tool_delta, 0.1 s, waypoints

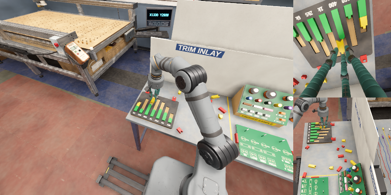R 56 623 518, -1 100 -1, -100 -1 -8, 27. Base. Camera 679, 0 77 64, 100 0 0

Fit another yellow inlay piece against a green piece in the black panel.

R492510508500499492497 B500501500
